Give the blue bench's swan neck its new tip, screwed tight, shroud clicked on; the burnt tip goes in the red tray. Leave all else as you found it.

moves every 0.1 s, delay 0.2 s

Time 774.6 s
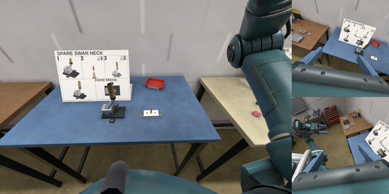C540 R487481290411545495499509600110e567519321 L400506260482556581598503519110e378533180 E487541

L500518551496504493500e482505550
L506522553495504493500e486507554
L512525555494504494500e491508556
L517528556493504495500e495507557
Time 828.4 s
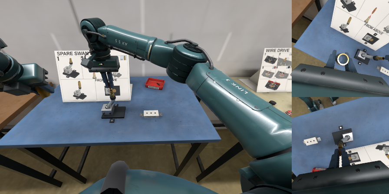C540 R459568347500600500400500496009e526528318 L410557324484584551595500531026e372545248 E487541

R501504501
hold
hold
R500502501500523500500
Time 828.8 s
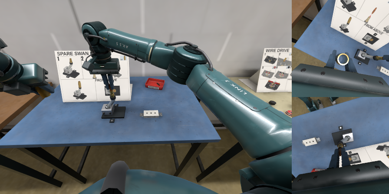C540 R459570347500600500400500496009e527529318 L410557324484584551595500531026e372545248 E487541

R500502501500546500500
R500502501500556500500
R500502501500557500500
R500502501500558500500
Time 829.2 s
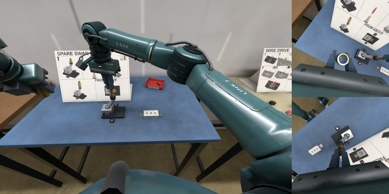C540 R459570347500600500407500538009e527529318 L410557324484584551595500531026e372545248 E487541

R500502501500558500500
R500502501500558500500
R500502501500558500500
R500502501500558500500
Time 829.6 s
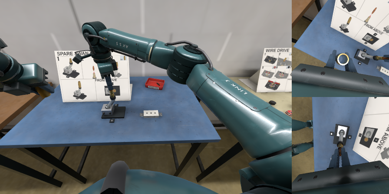C540 R459570347500600500466500594009e527529318 L410557324484584551595500531026e372545248 E487541

R500502501500558500500
R500502501500557500500
R500502502500557500500
R500502502500558499500
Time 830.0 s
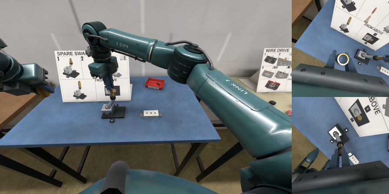C540 R459570347499600500547500588009e527529318 L410557324484584551595500531026e372545248 E487541

R500502502500558499500
R500502502500558500500
R500502502500558500500
R500502502500558499500
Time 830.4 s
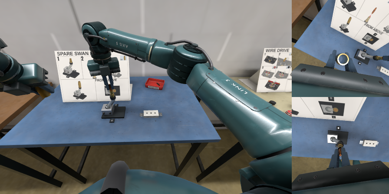C540 R459570347500600500597500524009e527529318 L410557324484584551595500531026e372545248 E487541

R501502502500558499500
R501502502500557500500
R501502502500556500500
R501502502500546499500
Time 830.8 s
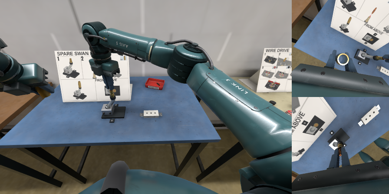C540 R459570347500600500583500444009e527528318 L410557324484584551595500531026e372545248 E487541

R501502502500534499500
R501502502500519500500
hold
hold
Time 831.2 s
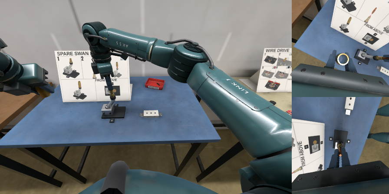C540 R459570347499600500537500407009e527528318 L410557324484584551595500531026e372545248 E487541

hold
R501502502500501499511
hold
R500500500500500500500
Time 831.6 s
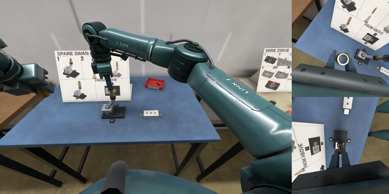C540 R459570347499600500535500406010e527528318 L410557324484584551595500531026e372545248 E487541

hold
R500499499500487500500
R500500500500465500500
R500500500500450500500
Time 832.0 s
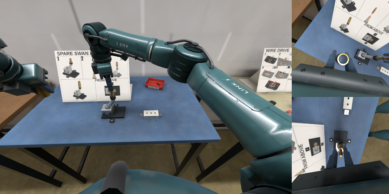C540 R459570347500600500536500407020e527528318 L410557324484584551595500531026e372545248 E487541

R500500500500444501500
R500500500500443501500
R500500500500443500500
R500500500500443500500
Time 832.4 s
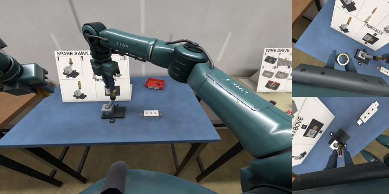C540 R459570347500600500589500455020e527528318 L410557324484584551595500531026e372545248 E487541

R500500500500443500500
R500500500500443500500
R500500500500443500500
R500500500500443500500
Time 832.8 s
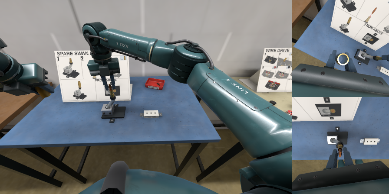C540 R459570347500600500593500536020e527528318 L410557324484584551595500531026e372545248 E487541

R500500500500444500500
R500500500500443500500
R500500500500443500500
R500500500499443500500
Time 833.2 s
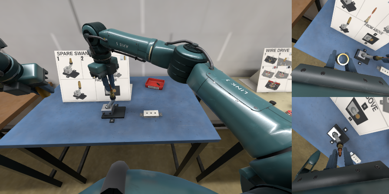C540 R459570347500600500536500593020e527529318 L410557324484584551595500531026e372545248 E487541

R500500500499443500500
R500500500500443500500
R500500500500443500500
R500500500500443500500
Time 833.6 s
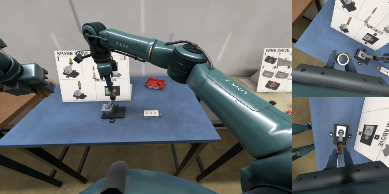C540 R459570347500600500454500589020e527529318 L410557324484584551595500531026e372545248 E487541

R500500500499444500500
R500500500499444500500
R500500500500443500500
R500500500500443500500
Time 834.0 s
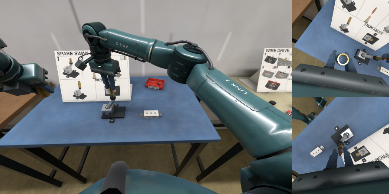C540 R459570348500600500404500526020e527529318 L410557324484584551595500531026e372545248 E487541

R500500500500443500500
R500500500499449500500
R500500500500460500500
R500500500500475500500
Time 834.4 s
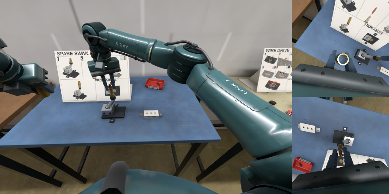C540 R459570347500600500416500446020e527529318 L410557324484584551595500531026e372545248 E487541

R500500500500489500500
hold
hold
R500500500500500500480
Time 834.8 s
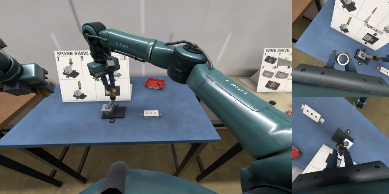C540 R459570348500600500436500423020e527529318 L410557324484584551595500531026e372545248 E487541

hold
hold
hold
hold
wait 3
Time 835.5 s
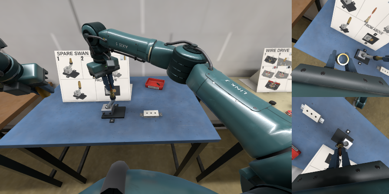C540 R459570347500600500436500423009e527529318 L410557324484584551595500531026e372545248 E487541

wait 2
R501500501500524500500
R501500501500547500500
R501500501500556500500
R501500500500557500500
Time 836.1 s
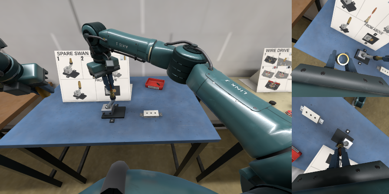C540 R459570347500600500427500432009e527529318 L410557324484584551595500531026e372545248 E487541

R501500500500557500500
R501500500500557500500
R500500500500557499500
R500500500500557499500
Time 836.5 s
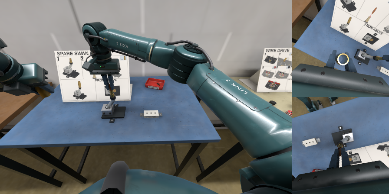C540 R459570347499600500400500508009e527529318 L410557324484584551595500531026e372545248 E487541

R500500501501557500500
R500500501501557500500e499503501
R500500501500557499500
R500500501500557499500
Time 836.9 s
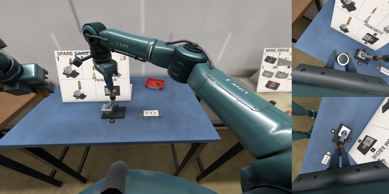C540 R459570347500600500439500579009e527528318 L410557324484584551595500531026e372545248 E487541

R500500501501557500500
R499500501501557500500
R499500502500557499500
R499500502500557500500
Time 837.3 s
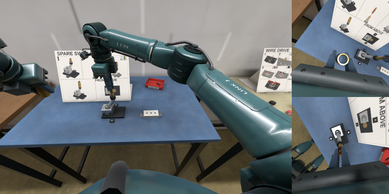C540 R459570347500600500518500598009e527529318 L410557324484584551595500531026e372545248 E487541

R500500502501557500500
R500500502501557500500
R500500502501557500500
R500500502501557499500
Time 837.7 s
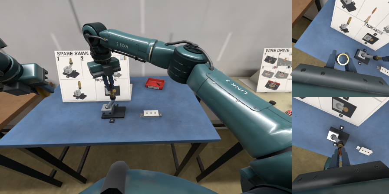C540 R459570347500600500585501552009e527529318 L410557324484584551595500531026e372545248 E487541

R500501502500557499500
R501501502501557499500
R501501502501557499500
R501501502500555500500
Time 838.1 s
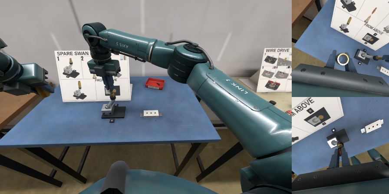C540 R459570347500600500596500472009e527529318 L410557324484584551595500531026e372545248 E487541

R501501502500545500500
R501501502500533499511
R501501502500518499500
hold
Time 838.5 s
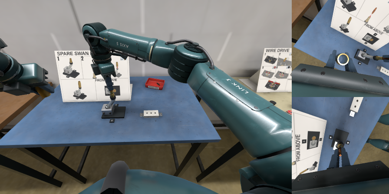C540 R459570347499600500550500413009e527528318 L410557324484584551595499531026e372545248 E487541

R500500500500501500500
R500499499
hold
hold
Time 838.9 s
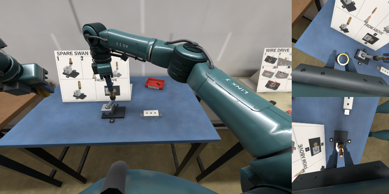C540 R459571348500600500535500406020e527528318 L410557323484584551595500531026e372545248 E487541

hold
R500500500500477500500
R500500500500453500500
R500500500500443500500
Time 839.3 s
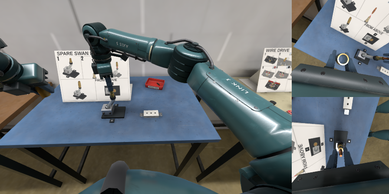C540 R459570347500600500538500407020e527528318 L410557324484584551595500531026e372545248 E487541

R500500500500443500500
R500500500500443500500
R500500499500443500500
R500500499500443500500
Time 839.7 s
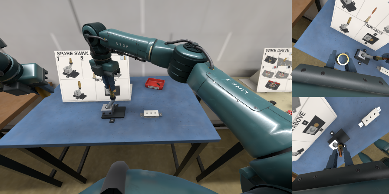C540 R459570348500600500593500465020e527528318 L410557324484584551595500531026e372545248 E487541

R500500500500444500500
R500500500499443500500
R500500500499443500500
R500500500500443501500
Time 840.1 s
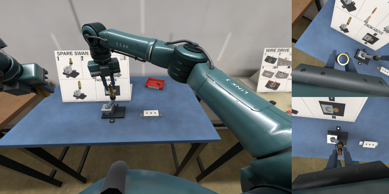C540 R459570347500600500589500545020e527528318 L410557324484584551595500531026e372545248 E487541

R500499500500443501500
R500499500500443500500
R499500500500443500500
R499500500500444500500
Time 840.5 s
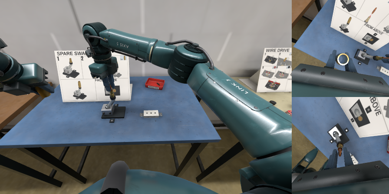C540 R459570347500600500525500597020e527529318 L410557324484584551595500531026e372545248 E487541

R500500500500443500500
R501500500500443500500
R500500500500443500500
R500500500499443500500
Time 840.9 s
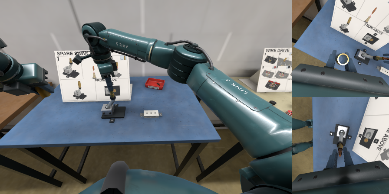C540 R459570347500600500445500584020e527529318 L410557324484584551595500531026e372545248 E487541

R500500500499443500500
R500500500500443500500
R500500500500444500500
R500500500500443500500
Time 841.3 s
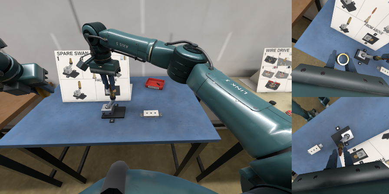C540 R459570347500600500401500515020e527529318 L410557324484584551595500531026e372545248 E487541

R500500499500445500500
R500500499500455500500
R500500500500467500500
R500500500500482500500
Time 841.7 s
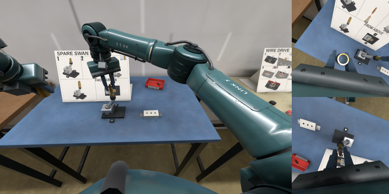C540 R459570347500600500420500439020e527529318 L410557324484584551595500531026e372545248 E487541

hold
R500500500500499500500
R500500500500500500480
hold
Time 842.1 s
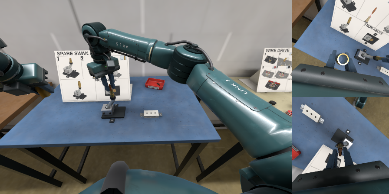C540 R459570347500600500436500423020e527529318 L410557324484584551595500531026e372545248 E487541

hold
hold
hold
hold
